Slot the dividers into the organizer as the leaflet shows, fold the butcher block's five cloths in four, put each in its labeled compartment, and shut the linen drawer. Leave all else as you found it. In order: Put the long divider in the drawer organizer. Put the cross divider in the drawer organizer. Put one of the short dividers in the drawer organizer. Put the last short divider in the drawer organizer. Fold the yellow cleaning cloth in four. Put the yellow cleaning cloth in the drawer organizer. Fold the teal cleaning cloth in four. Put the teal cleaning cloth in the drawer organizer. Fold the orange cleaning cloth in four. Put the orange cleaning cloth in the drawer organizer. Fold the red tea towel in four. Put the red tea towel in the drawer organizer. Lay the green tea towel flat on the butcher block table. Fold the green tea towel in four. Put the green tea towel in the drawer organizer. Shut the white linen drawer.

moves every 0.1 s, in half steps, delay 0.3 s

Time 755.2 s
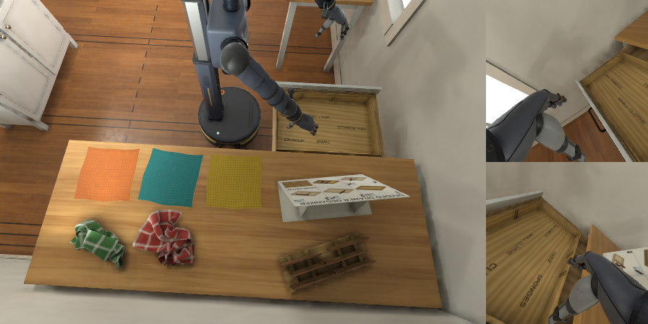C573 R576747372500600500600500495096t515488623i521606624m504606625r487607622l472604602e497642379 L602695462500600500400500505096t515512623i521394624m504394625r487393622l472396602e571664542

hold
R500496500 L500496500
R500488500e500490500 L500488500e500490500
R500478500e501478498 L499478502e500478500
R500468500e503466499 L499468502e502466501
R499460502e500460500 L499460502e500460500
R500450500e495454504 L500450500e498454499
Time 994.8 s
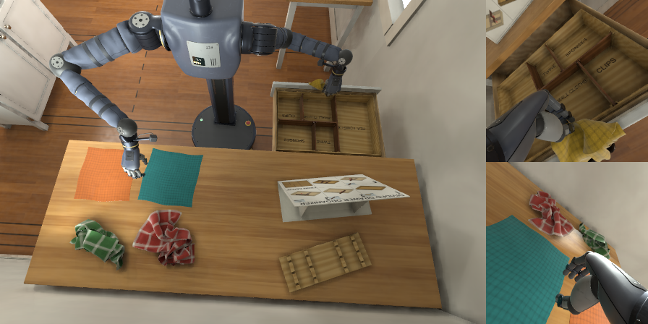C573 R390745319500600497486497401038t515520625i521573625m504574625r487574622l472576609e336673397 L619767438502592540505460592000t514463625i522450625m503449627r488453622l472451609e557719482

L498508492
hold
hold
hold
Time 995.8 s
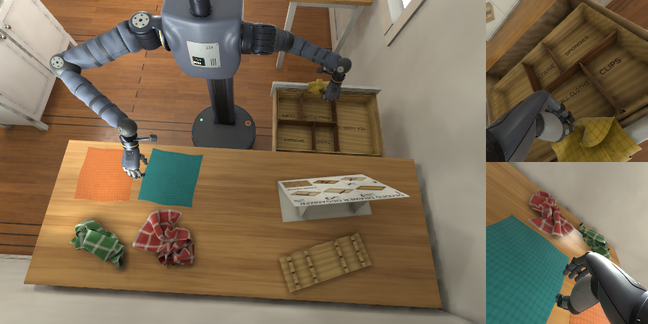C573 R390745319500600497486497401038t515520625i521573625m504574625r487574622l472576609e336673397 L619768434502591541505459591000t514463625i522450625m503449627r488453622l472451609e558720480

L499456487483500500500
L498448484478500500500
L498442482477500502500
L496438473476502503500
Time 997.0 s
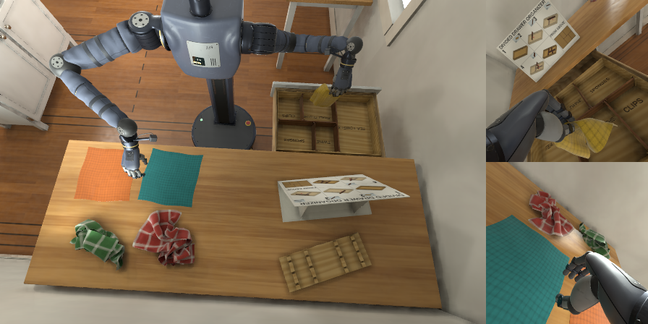C573 R390745319500600497486497401038t515520625i521573625m504574625r487574622l472576609e337673397 L615735414500600503514497599000t514463625i522450626m503449627r488453622l472451609e565719475

L461482421497520501500
L458486419500522500500
L458490419500524500500
L455492419499524502500
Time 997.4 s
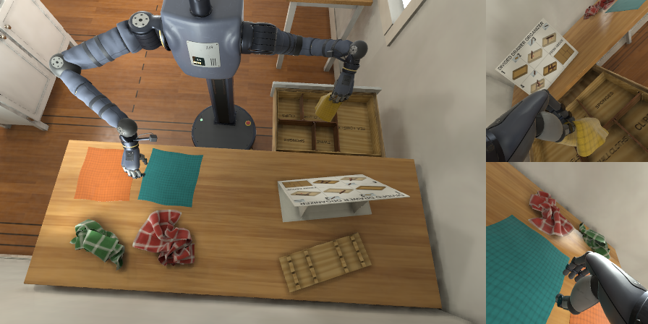C573 R390745319500600497486497401038t515520625i521573625m504574625r487574622l472576609e337673397 L610728400500600500525500597000t514463625i522450626m503449627r488453622l472451609e571718470

L454492421499524502500
L452492424498526499500
L447494428498526499500
L441496434499528502500
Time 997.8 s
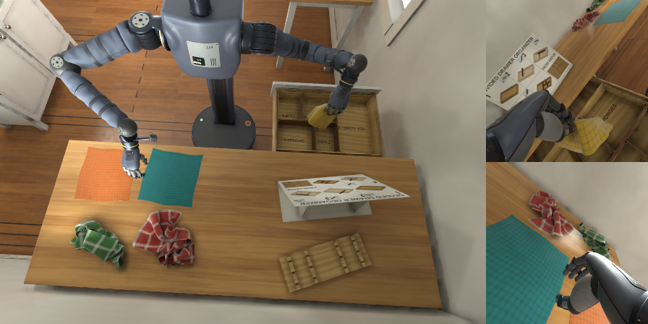C573 R390745319500600497486497401038t515520625i521573625m504574625r487574622l472576609e337673397 L601726383500600500541500591000t514463625i522450626m503449627r488453622l472451609e579716461

L437496436499530502500
L435496439497530501500
L433496443498532499500
L431498444500532500500
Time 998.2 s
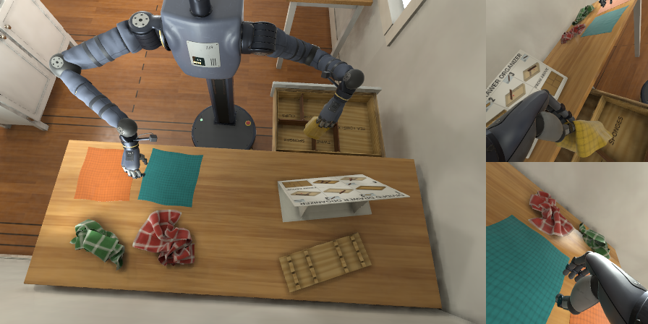C573 R390745319500600497486497401038t515520625i521573625m504574625r487574622l472576609e337673397 L588724365500600501561500579000t514463625i522450626m503449627r488453622l472451609e588712448

L433498443499532502500
L433498443499532502500
L433496443499532502500
L438496446499530502500
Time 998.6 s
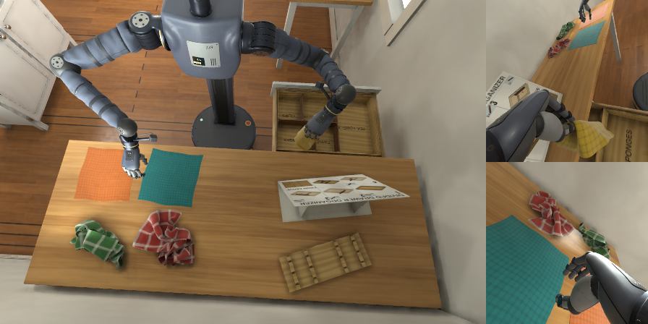C573 R390745319500600497486497401038t515520625i521573625m504574625r487574622l472576609e337673397 L573724353501600501578499563000t514463625i522450626m503449627r488453622l472451609e595705435

L440498450497528501500e528408437
L449500458497524501500e521408444
L462500467499516502500e505456453
L468500472498512503500e490518457
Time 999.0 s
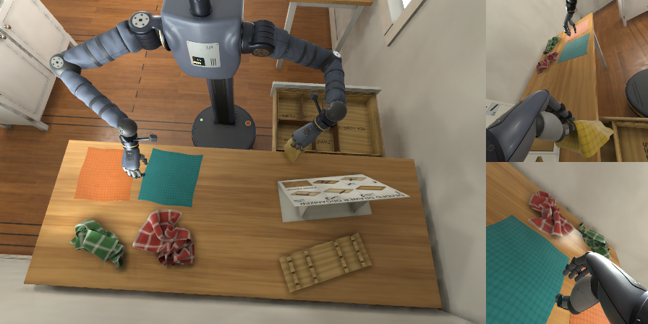C573 R390745319500600497486497401038t515520625i521573625m504574625r487574622l472576609e337673397 L561723342500600501589499545000t514463625i522450626m503449627r488453622l472451609e600695424

L468502472498514503500e480554455
L464502468499516502500e467570442
L449504458499522502500
L431508449498528499500
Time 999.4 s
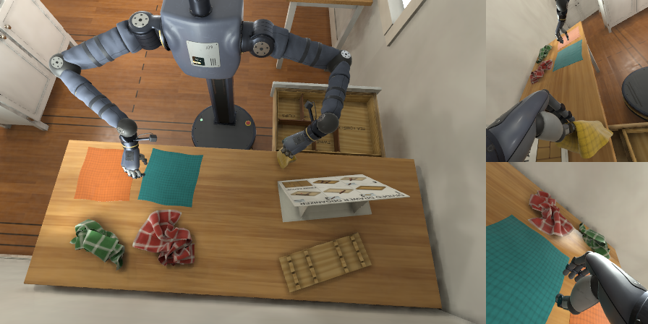C573 R390746319500600497486497401038t515520625i521573625m504574625r487574622l472576609e337673397 L552723335500600501594500533000t514463625i522450626m503449627r488453622l472451609e601685413

L424508444498530499500
L425512447499528497500
L426520455501524496500
L427528465500520493500
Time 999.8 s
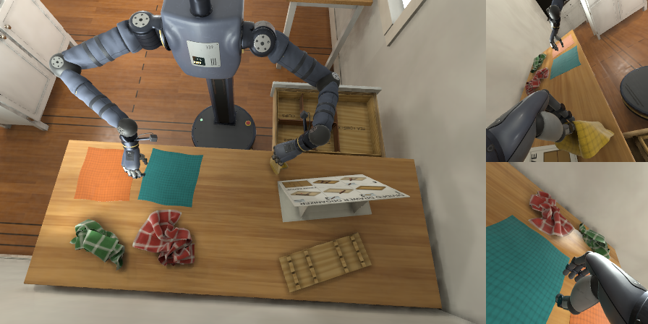C573 R390745319500600497486497401038t515520625i521573625m504574625r487574622l472576609e337673397 L541725327500600500599500517000t515463625i522450626m503449627r488453622l472451609e592699397

L428538478498514489500
L428546488497508486500
L427554497498504482500
L426560503497502479500
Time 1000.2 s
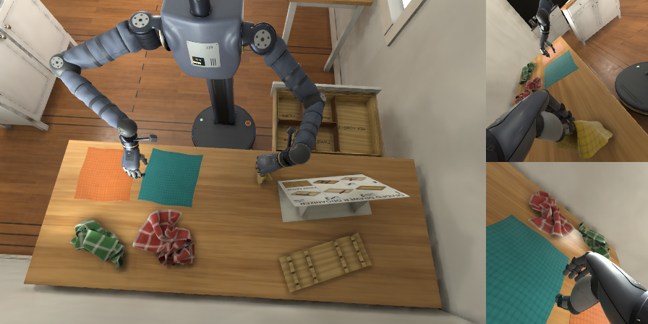C573 R390745319500600497486497401038t515520625i521573625m504574625r487574622l472576609e337673397 L525729317503600501600497499000t515463625i522450626m503449627r488453622l472451609e578705380

L425560505498500477500
L425556505497500479500
L426548503498500482500
L429540505498500484500
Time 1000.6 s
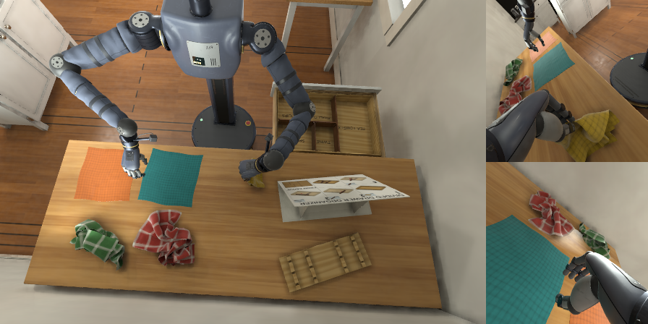C573 R390745319500600497486497401038t515520625i521573625m504574625r487574622l472576609e337673397 L510740315516599499599484494000t515463625i522450626m503449627r488453622l472451609e568710373

L435532504498500489500
L440524503498500492500
L447518503
L453512505
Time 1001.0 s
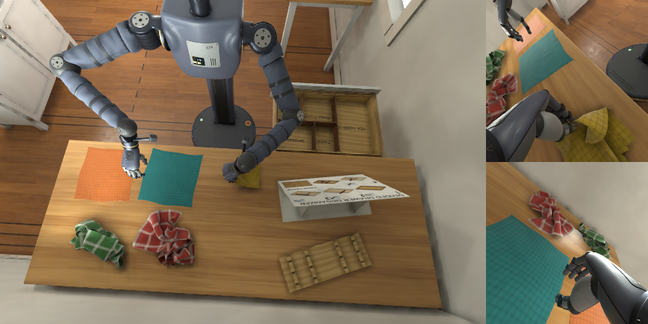C573 R390745319500600497486497401038t515520625i521573625m504574625r487574622l472576609e337673397 L495751316530595499595470495000t515463625i522450626m503449627r488453622l472451609e556714368

L462510503
L470506502
L474504502
L482504502
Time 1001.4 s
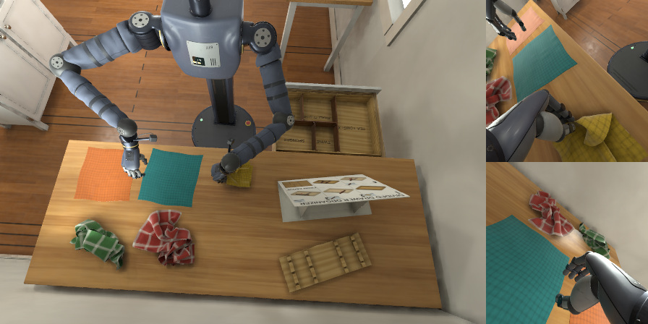C573 R390746319500600497486497401038t515520625i521573625m504574625r487574622l472576609e337673397 L483755317534594498594466495000t515463625i522450626m503449627r488453622l472451609e547716365

hold
hold
L500500500
hold
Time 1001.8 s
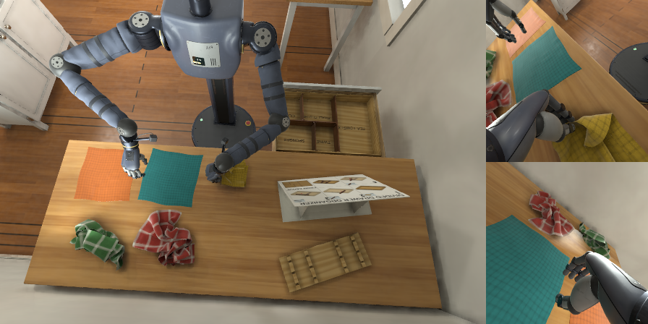C573 R390745319500600497486497401038t515520625i521573625m504574625r487574622l472576609e337673397 L478756317534594498594466495000t515463625i522450626m503449627r488453622l472451609e543716364

Lt502482494i498510496m501505497r500499500l500499501
Lt501491496i499501499m500498498r499492501l499493501
Lt501504499i500489500m500488500r499483501l498485501
Lt501512499i500483500m500484499r499481500l500480500
Lt500515500i500482500m501485499r501486499l501486500
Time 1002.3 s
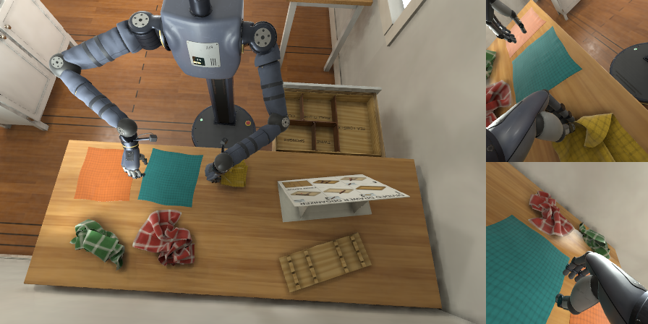C573 R390745319500600497486497401038t515520625i521573625m504574625r487574622l472576609e337673397 L477757317534594498594466495000t514463625i521449626m504448626r487451622l472450610e543716364

Li500489500m500491500r501492499l501492499
Lt500504500l501496499
Lm500499500r500498500
hold
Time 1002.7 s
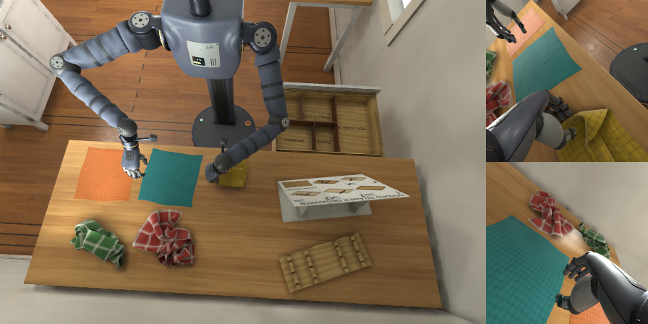C573 R390745319500600497486497401038t515520625i521573625m504574625r487574622l472576609e337673397 L477757317534594498594466495027t515474624i521432626m504432625r487433622l472431610e543716364

L497500501i500501500
L494500501
L490500501
L488498499
L487498501
